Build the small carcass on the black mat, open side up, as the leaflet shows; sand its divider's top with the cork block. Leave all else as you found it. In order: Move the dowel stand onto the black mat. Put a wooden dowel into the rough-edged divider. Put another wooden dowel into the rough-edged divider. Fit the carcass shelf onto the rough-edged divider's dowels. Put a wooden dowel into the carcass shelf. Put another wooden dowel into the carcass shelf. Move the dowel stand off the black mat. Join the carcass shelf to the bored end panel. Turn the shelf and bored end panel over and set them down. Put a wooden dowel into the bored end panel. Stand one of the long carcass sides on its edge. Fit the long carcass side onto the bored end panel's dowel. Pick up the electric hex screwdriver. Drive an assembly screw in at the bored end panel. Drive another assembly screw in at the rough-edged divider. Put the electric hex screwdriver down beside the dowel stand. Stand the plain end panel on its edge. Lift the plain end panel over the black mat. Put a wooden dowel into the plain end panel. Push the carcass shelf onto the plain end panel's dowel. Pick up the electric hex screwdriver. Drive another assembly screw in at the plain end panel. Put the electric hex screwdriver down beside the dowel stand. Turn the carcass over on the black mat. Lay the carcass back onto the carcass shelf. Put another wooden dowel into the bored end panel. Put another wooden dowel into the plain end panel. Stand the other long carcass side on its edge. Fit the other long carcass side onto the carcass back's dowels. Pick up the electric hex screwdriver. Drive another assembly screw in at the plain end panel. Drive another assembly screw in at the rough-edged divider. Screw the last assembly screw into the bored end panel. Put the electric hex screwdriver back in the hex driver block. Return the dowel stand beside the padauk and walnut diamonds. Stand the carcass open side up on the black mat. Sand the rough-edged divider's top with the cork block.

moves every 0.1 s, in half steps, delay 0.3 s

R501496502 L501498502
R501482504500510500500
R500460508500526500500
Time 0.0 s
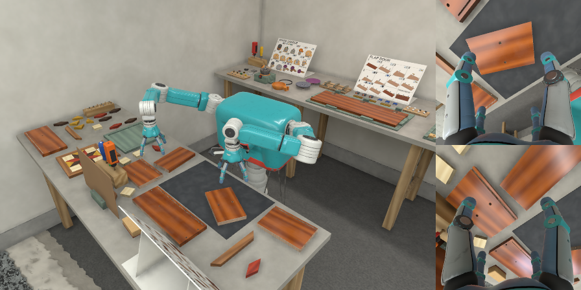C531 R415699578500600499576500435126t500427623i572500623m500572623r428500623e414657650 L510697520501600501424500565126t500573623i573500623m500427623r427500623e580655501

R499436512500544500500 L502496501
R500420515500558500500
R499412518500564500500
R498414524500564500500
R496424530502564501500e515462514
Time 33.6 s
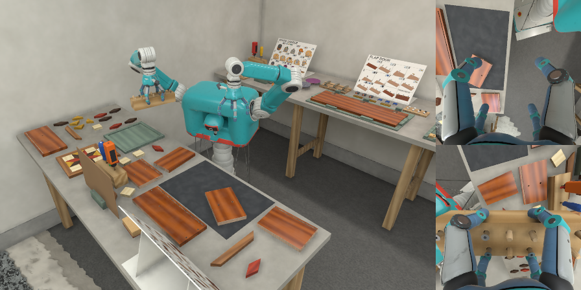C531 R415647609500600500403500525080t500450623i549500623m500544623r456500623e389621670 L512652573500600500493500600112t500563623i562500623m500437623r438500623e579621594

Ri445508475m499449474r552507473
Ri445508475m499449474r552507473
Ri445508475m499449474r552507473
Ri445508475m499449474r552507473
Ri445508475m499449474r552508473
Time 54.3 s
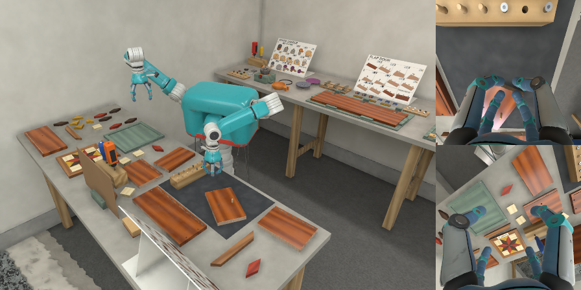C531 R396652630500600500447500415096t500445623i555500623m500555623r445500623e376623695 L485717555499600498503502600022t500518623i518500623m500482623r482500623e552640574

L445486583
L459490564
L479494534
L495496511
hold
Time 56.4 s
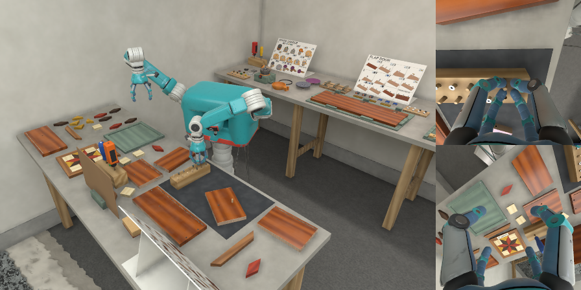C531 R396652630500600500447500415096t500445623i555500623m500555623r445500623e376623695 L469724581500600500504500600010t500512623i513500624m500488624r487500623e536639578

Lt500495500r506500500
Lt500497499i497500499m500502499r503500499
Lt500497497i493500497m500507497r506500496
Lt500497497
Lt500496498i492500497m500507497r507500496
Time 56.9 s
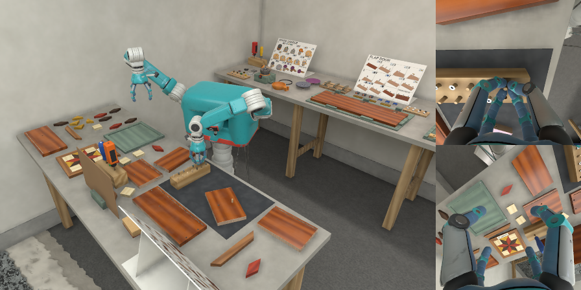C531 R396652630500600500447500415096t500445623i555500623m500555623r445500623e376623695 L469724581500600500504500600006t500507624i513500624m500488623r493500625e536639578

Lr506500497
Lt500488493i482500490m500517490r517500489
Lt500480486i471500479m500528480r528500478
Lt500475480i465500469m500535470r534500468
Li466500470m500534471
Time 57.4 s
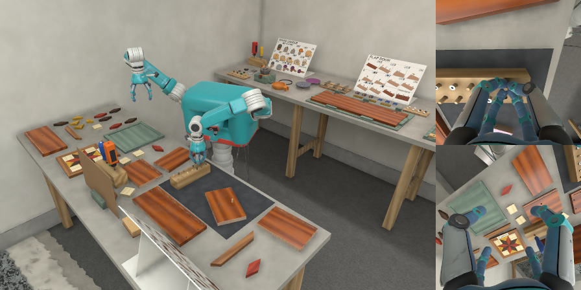C531 R396652630500600500447500415096t500445623i555500623m500555623r445500623e376623695 L469724581500600500504500600004t500506623i511500624m500489623r493500623e536639578

Lt500476481i466500471m500533472r533500469
Li469500473
hold
hold
L503490505
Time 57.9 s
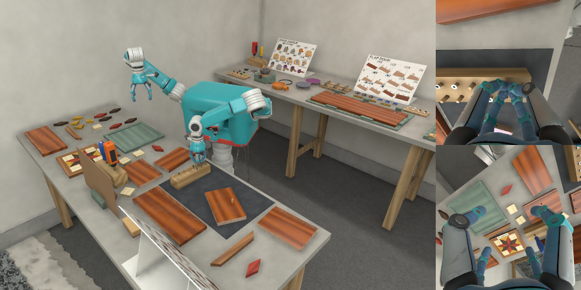C531 R396652630500600500447500415096t500445623i555500623m500555623r445500623e376623695 L469724581499600499504501600000t500505622i508500621m500492622r495500622e536639578

L503476503i469500474e504486507
L509456498501498498500t500477482m500529474r532500470e513476512
L511438482500492500500r533500470
L523458444500480500500t500500501i502500503m500499503r502500501
L527488428500476500500t500498501i500500503m500501503
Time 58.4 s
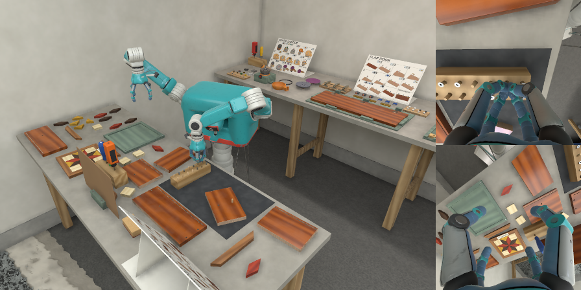C531 R396652630500600500447500415096t500445623i555500623m500555623r445500623e376623695 L470720581500600500504500600000t500504622i505500620m500496620r495500622e537636580

L517502457500486500500
Li495500500m500505499r505500498
Lt500486492i483500490m500518489r520500488
Li484500490
Lt500493497i494500497m500508496r509500496
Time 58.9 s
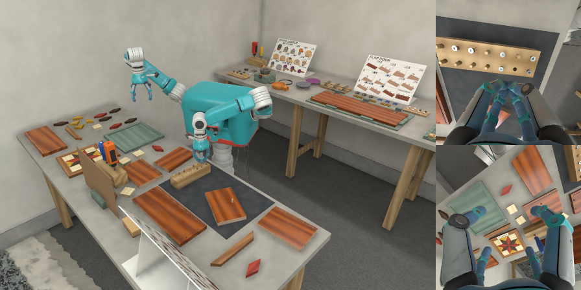C531 R396652630500600500447500415096t500445623i555500623m500555623r445500623e376623695 L474714569500600500490500600001t500507625i508500624m500492625r492500625e543636578

Lt500494497i494500497r509500495
Lm500507496
Lt500494496i495500496m500507496r508500495
hold
Li494500496r509500495
L497498510500504500500i494500497m500507496
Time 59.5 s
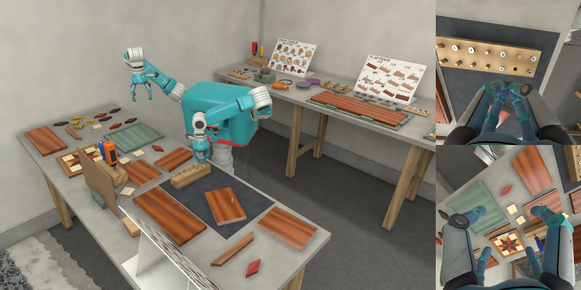C531 R396652630500600500447500415096t500445623i555500623m500555623r445500623e376623695 L474714569500600499490501600000t500506624i508500623m500493624r493500625e543636578

L480498544500516500500t500499498i499500498m500502497r503500497
L467498572502526501500t500508499i507500500m500493499r494500499
L476496552500518500500t500512499i511500500m500488499r488500499
Li510500501m500489500
hold
L502498501i503500500
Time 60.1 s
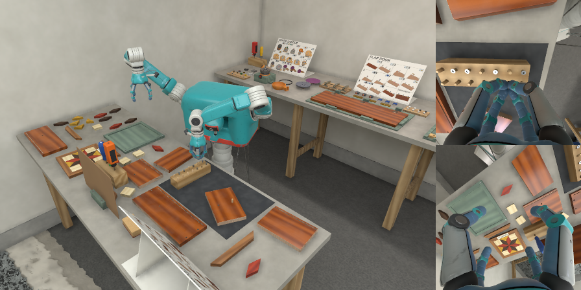C531 R396652630500600500447500415096t500445623i555500623m500555623r445500623e376623695 L469714580500600500504500600010t500513623i512500623m500489623r489500623e538635580

L501504502r499500500
L501528502
L502548501m500501500
L502548501e487518493
L501532502e488510497
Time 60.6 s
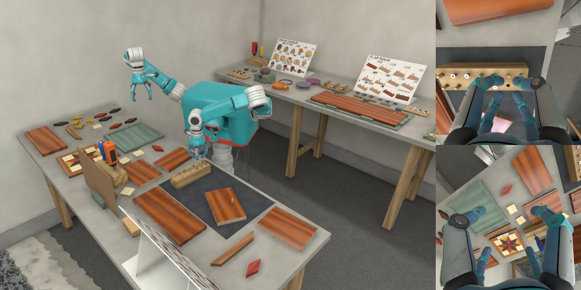C531 R396652630500600500447500415096t500445623i555500623m500555623r445500623e376623695 L469717580500600500504500600024t500519623i519500623m500481623r481500623e537636579

L501514502
hold
Lr501500500
Lt500495500i495500500m500505500r505500500
hold
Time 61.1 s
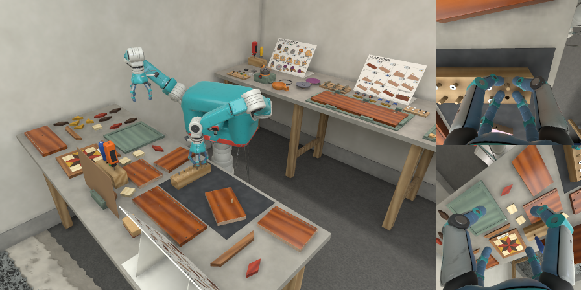C531 R396652630500600500447500415096t500445623i555500623m500555623r445500623e376623695 L469725580500600500504500600023t500519623i519500623m500482623r481500623e535639578

Lt500495500i495500500m500505500r506500500
Lt500495500i495500500m500506500r506500500
Lt500495500i495500500m500505500r506500500
Lt500495500i495500500m500506500r506500500
Lt500495500i494500500m500506500r506500500
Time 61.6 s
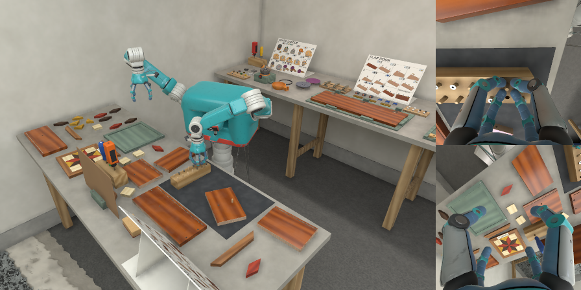C531 R396652630500600500447500415096t500445623i555500623m500555623r445500623e376623695 L469725580500600500504500600012t500513623i514500623m500487623r487500624e535639578

Lt500499500i496500500m500502500r506500500
Lt500494497i491500495m500510495r510500495
Lt500484489i477500483m500524483r523500483
Lt500476482i467500471m500534470r533500470
Lt500476481i465500469m500534468r533500468
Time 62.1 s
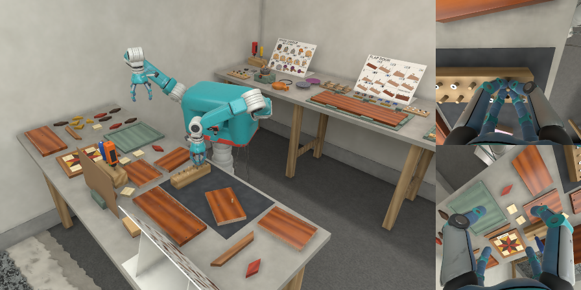C531 R396652630500600500447500415096t500445623i555500623m500555623r445500623e376623695 L469725580500600500504500600004t500509624i510500624m500491624r492500625e535639578

L501498502r532500470
Lm500533470r531500472
hold
Lt500483488i472500478m501526479r524500481
Lt500484489i473500480m501525481r522500483
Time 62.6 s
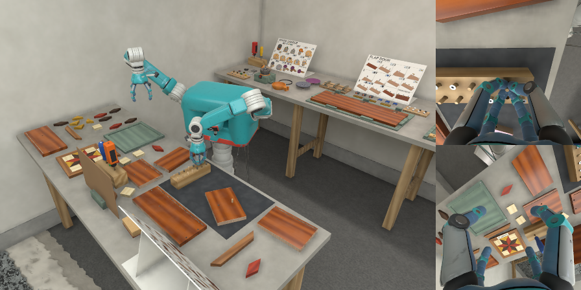C531 R396652630500600500447500415096t500445623i555500623m500555623r445500623e376623695 L469725580500600500504500600000t500507622i510500623m500493623r495500622e535639578

Lm501525481
Li472500479m501525481
hold
hold
Lm501525481
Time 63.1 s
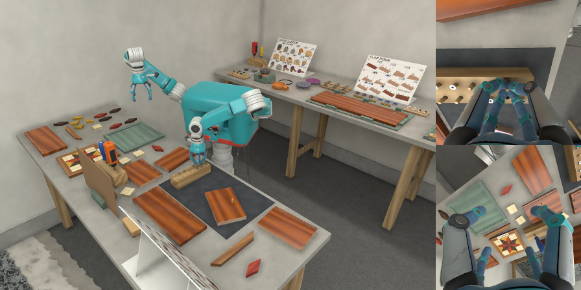C531 R396652630500600500447500415096t500445623i555500623m500555623r445500623e376623695 L469725580500600500504500600001t500507622i510500623m500493623r495500622e535639578

Lm501525481
Lm502525481
Lm502525481
Lt501483489m502525481r522500483
Lt501483489m502525481
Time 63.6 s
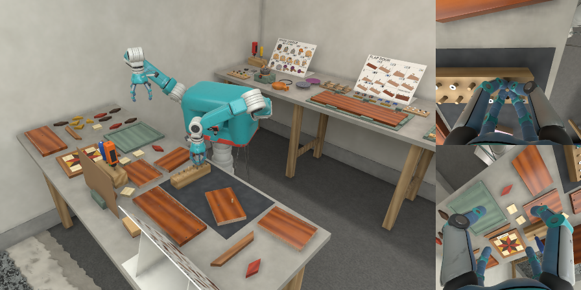C531 R396652630500600500447500415096t500445623i555500623m500555623r445500623e376623695 L469725580500600500504500600001t500507622i510500623m500493623r495500622e535639578

Lt501483489m502525482
L499492502t501483489m502525482
L499482502t501483489m502525482
L502462499m502525481
L504440493500498500500m502525481
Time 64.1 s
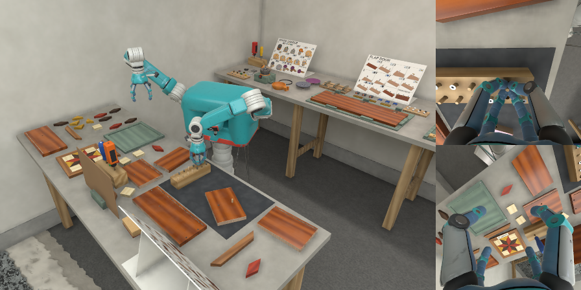C531 R396652630500600500447500415096t500445623i555500623m500555623r445500623e376623695 L469725580500600500504500600001t500508622i510500623m500493623r495500622e535639578

L513446464500488500500t501483488m503525481
L530474425500474500500t501483489m503525482r522501484
L542502395502464499500t501483489i472501478m503525481e533516484
L544508387502462501500t501483489m503525481
L543508389500462500500t501483489m503525481r522501484
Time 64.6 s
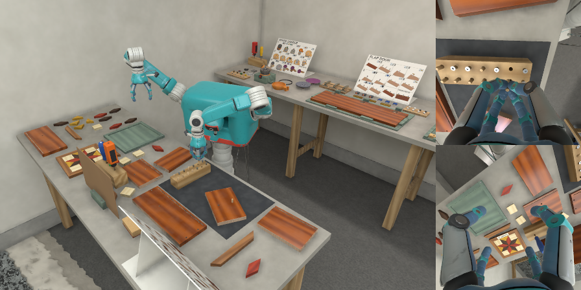C531 R396652630500600500447500415096t500445623i555500623m500555623r445500623e376623695 L472714571500600500494500600001t500508622i510500623m500493623r495500622e541637578

L545506390498462499500t501483489m503525482r522501484
L545508390498464499500t501483489m503525482r522501484
L543508389498464499500t501482487i470501476m503526479r523501482
L543508389500462500500t501482487m503526479r523501482
L543508389500462500500t501480486i468501473m503529476r526501479
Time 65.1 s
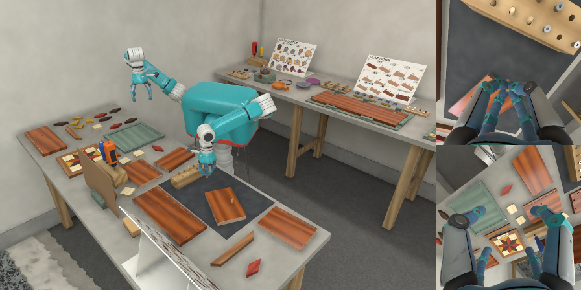C531 R396652630500600500447500415096t500445623i555500623m500555623r445500623e376623695 L485717540500600501459500591001t500508622i509500623m500493623r494500622e547645573

L537514406498470499500t501480485m503529476r526501479
L525526434498478499500t501478484i465501469m503532473r529501476
L513524464498488499500t501477482i464501466m503533470r530501474
L505510487t501477482m503533470r530501474
Lt501477482i465501467m503533470r530501474
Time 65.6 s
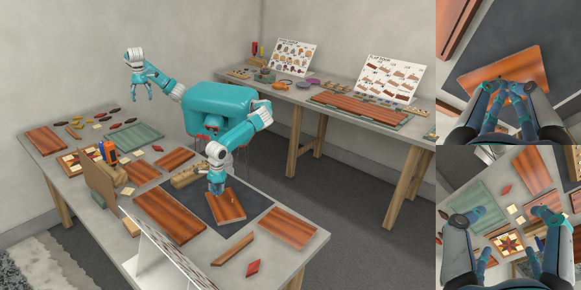C531 R396652630500600500447500415096t500445623i555500623m500555623r445500623e376623695 L495722514500600501433499574001t500507622i509500623m500493623r495500622e542659568

Lt501477483m503533471r529501475
Lt501477483m503533471r529501475
L499500502t501477483m503533471r529501475
L499508502t501477483i465501467m503533471r529501475
L499512502t501477483m503533471r529501475
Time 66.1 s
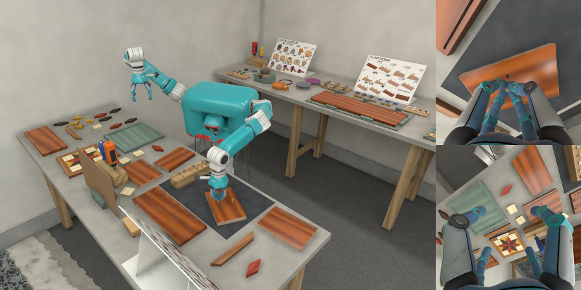C531 R396652630500600500447500415096t500445623i555500623m500555623r445500623e376623695 L495724512500600500432500573000t500507622i509500623m500493623r495500622e541660568

L500510500t501477483m503533471r529501475
L500508500t501477482m503533470r529501475
L499508502t502477482m503533470r529501475
L501510502t502477483m504533471
L501512502t502477483m504533471r529501476
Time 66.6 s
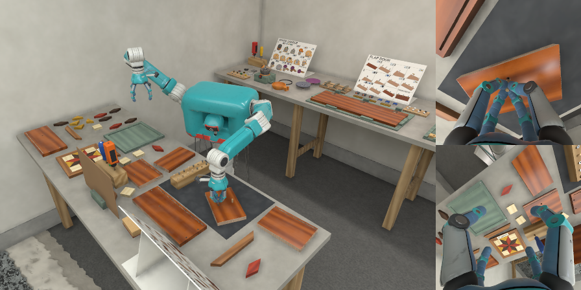C531 R396652630500600500447500415096t500445623i555500623m500555623r445500623e376623695 L495727512500600500432500574000t500507622i509500623m500493623r495500622e540662567

L502510501t502477483m504533471r529501476
L502510501500500500500t502477483m504533471r529501476
Lt502477483i465501467m504533471r529501476
Lt502477483i465501467m504533471r529501476
Lt502477483i465501467m504533471r528501476
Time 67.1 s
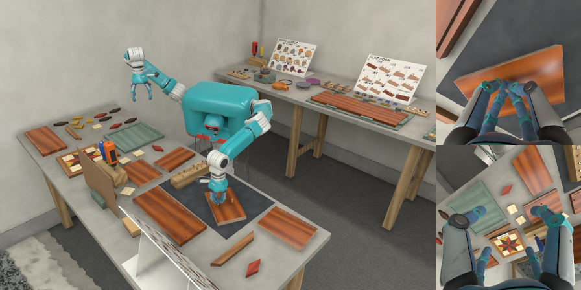C531 R396652630500600500447499415096t500445623i555500623m500555623r445500623e376623695 L495729512500600500432500573000t500507622i509500623m500493623r495500622e541663567

Lt502477483i465501467m504533471r528501476
Lt502477483i465501467m504533471r528501476
L502512501t502477483i465501467m504533471r528501477
L500514500t502477483m504533471r528501477
L500516500t502477483m504533471r528501477
Lt502477483m504533471r528501477
L502514501t502478483i465501467m504533471r528501477
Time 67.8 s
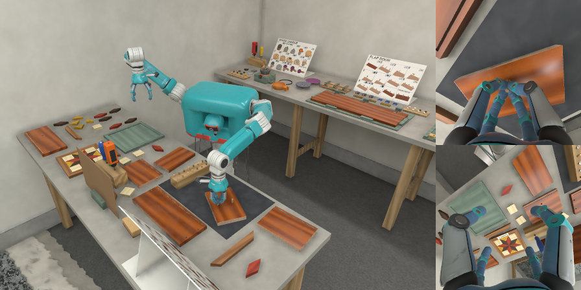C531 R396652630500600500447499415096t500445623i555500623m500555623r445500623e376623695 L495729512500600499432500573000t500507622i509500623m500493623r495500622e541663567

L502508501t502478483i465501467m504533471r528501477
L502506501t501488492i479500486m502519487r516500490
Lt500500501i499500500m500501500r501500500
Lt500501500i501500500m500499500r499500500
Lt500502500i502500500m500498500r498500500
Lt500503499i503500499m500497499r497500499
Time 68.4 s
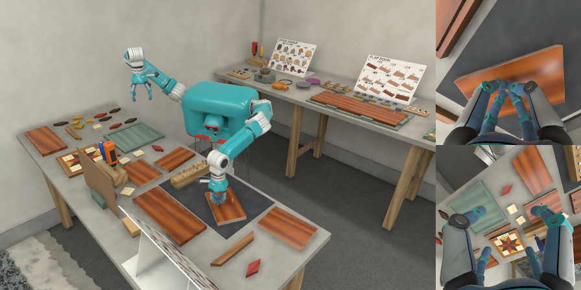C531 R396652630500600500447500415096t500445623i555500623m500555623r445500623e376623695 L495729512500600500432500573001t500508622i510500623m500493623r494500622e541663567

Lm500497499r497500499
Lt500503500
Lt500501500m500497500r496500500
L500492500t500501501r496500501
L500480500t500501501m500498501e495488505
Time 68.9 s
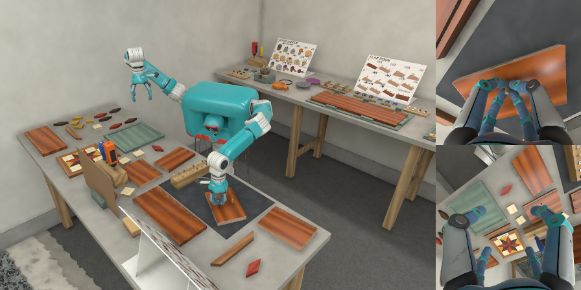C531 R396652630500600500447500415096t500445623i555500623m500555623r445500623e376623695 L495730512500600500432500573009t500512622i513500623m500489622r491500622e541663567

L501474502
L502474501t500501500
L505482497t500495500i496500501m500505500r504500501
L505490495
Lt500495500i496500500m500506500r505500500
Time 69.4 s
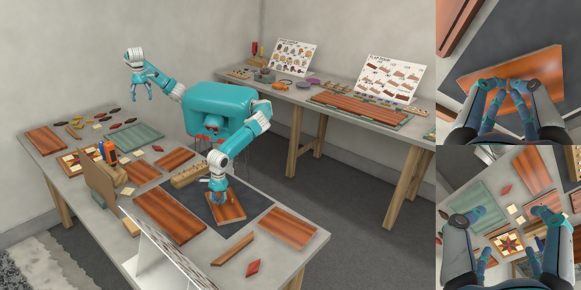C531 R396652630500600500447500415096t500445623i555500623m500555623r445500623e376623695 L495726512500600500432500574014t500513623i514500623m500486623r487500623e540661568

Lt500495500i494500500m500506500r506500500
L502502501t500495500i494500500m500506500r506500500
L502506501t500495500i494500500m500506500r506500500
L499506502t500497499i496500498m500505498r505500498
L499502504t500494497i491500495m500509495r510500495
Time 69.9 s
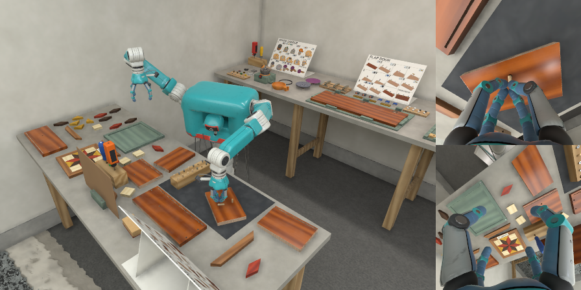C531 R396652630500600500447500415096t500445623i555500623m500555623r445500623e376623695 L496725511500600500432500573002t500507624i509500624m500492624r491500624e540661568

L499504504t500493497m500509495
L499512502t500493497i491500496m500509496r510500495
L499516502m500509496
L499514504
L499506504t500494497i492500496m500508496
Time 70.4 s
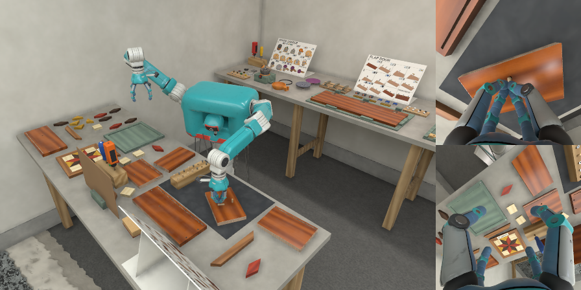C531 R396652630500600500447500415096t500445623i555500623m500555623r445500623e376623695 L496727511500600500432500573000t500506624i508500624m500494624r492500625e540662567

Lt500495497r508500496
hold
hold
Lm500508495r509500495
L501492502t500496497i494500496m500506496r507500496
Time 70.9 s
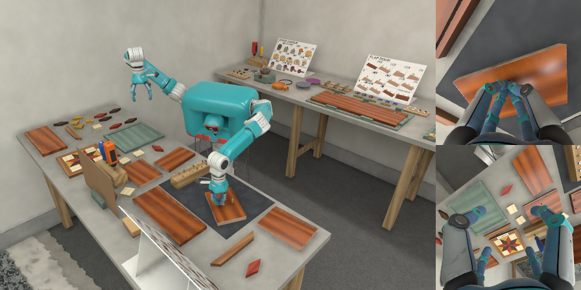C531 R396652630500600500447500415096t500445623i555500623m500555623r445500623e376623695 L495730511500600500432500573000t500506624i508500625m500494625r493500625e540663567

L501476502t500503499i501500498m500499498r499500498
L500456506t500511499i508500499m500490499r491500499
L499442512t500512499i511500499m500488499r488500499
L501450511i509500500r490500500
L500474506r494500500
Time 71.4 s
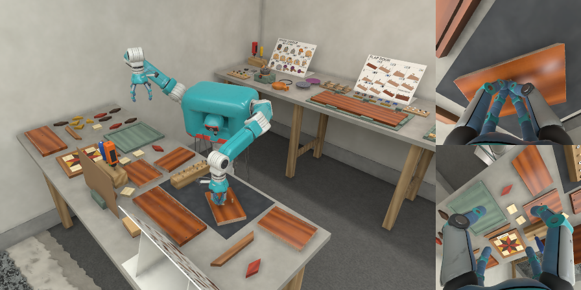C531 R396652630500600500447500415096t500445623i555500623m500555623r445500623e376623695 L495727511500600500432500573002t500508624i509500624m500493624r491500624e541660568

Lr498500500
hold
L502498501t500499500
L500504500500498500500t500505500i505500500m500495500r495500500
L497512497500496500500
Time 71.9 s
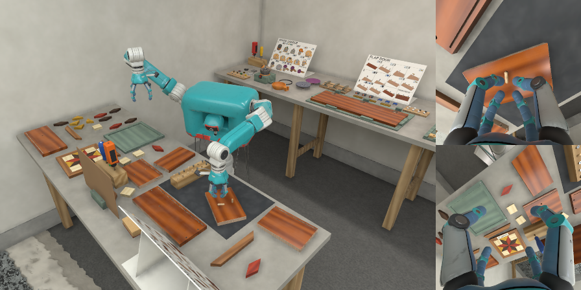C531 R396652630500600500447500415096t500445623i555500623m500555623r445500623e376623695 L495719513500600500432500573024t500519623i518500623m500482623r481500623e542657569

L493522496500494500500
L489532495500492500500
L491534496500492500500
L495528497
L499522498
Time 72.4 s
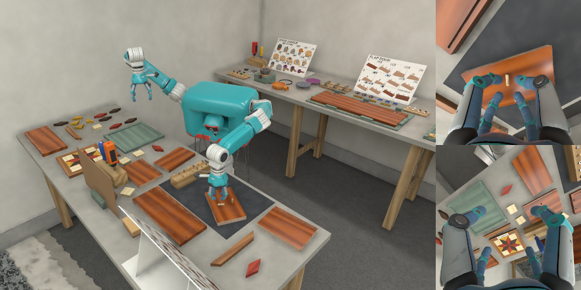C531 R396652630500600500447500415096t500445623i555500623m500555623r445500623e376623695 L494723512500600500430500571033t500523623i523500623m500477623r477500623e539661568

L500516500
L499510502
hold
hold
hold
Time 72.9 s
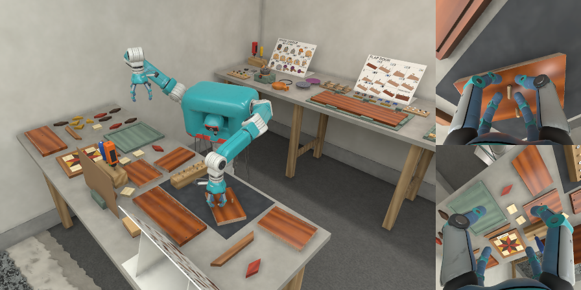C531 R396652630500600500447500415096t500445623i555500623m500555623r445500623e376623695 L493731511500600500428500569033t500524623i523500623m500477623r476500623e537665567

hold
L501500502499498502500
L501504502
L499504502
L500504500
L501496502
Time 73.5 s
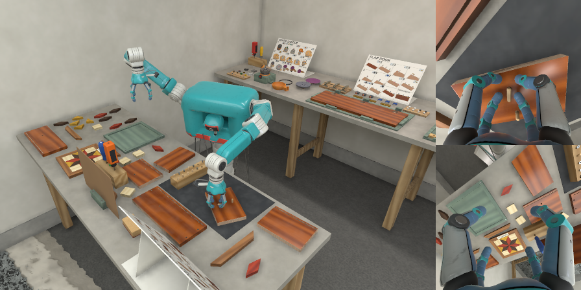C531 R396652630500600500447500415096t500445623i555500623m500555623r445500623e376623695 L493732511500600500427500568033t500524623i523500623m500477623r476500623e538665567

L501496502
hold
hold
hold
hold
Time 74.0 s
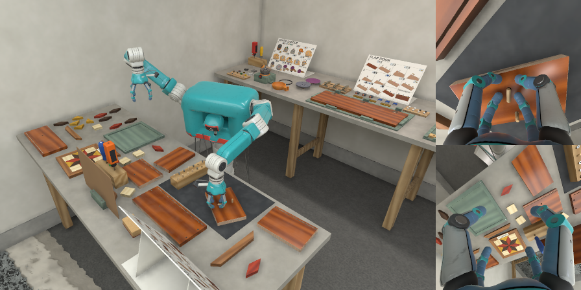C531 R396652630500600500447500415096t500445623i555500623m500555623r445500623e376623695 L493732511500600500427500568033t500524623i523500623m500477623r476500623e538665567

L501496498498500499500
L502496499t500497500i495500500m500504500r505500500
L502496501501502498500t500496500m500505500
Lt500496500i494500500m500505500r506500500
L499498502500500500500t500496501i494500500m500505500r506500500
Lt500496501i494500500m500505500r506500500
Lt500495500i494500500m500505500r506500500
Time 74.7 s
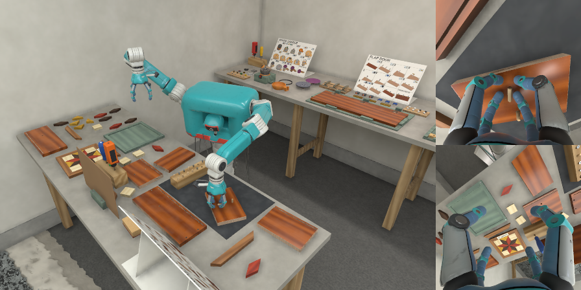C531 R396652630500600500447500415096t500445623i555500623m500555623r445500623e376623695 L493732511501600500428500569026t500520623i519500623m500480623r480500623e537666567

Lt500494500i494500500m500505500r506500500
Lt500494500i494500500m500505500r506500500
Lt500495500i494500500m500506500r506500500
Lt500494499i493500499m500501499r501500499
Lt500494500i493500499m500500499
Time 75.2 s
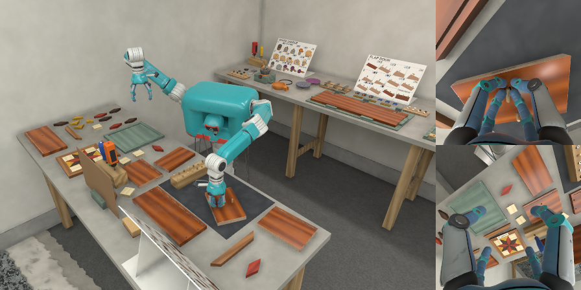C531 R396652630500600500447500415096t500445623i555500623m500555623r445500623e376623695 L493732511500600500427500569012t500513624i511500624m500487624r488500624e538666567

Lt500495500
Lt500494499
Lt500495496i492500495m500508496r508500496
Lt500494495i489500493m500510495r510500495
L502494501t500493496i488500494m500510496r511500496
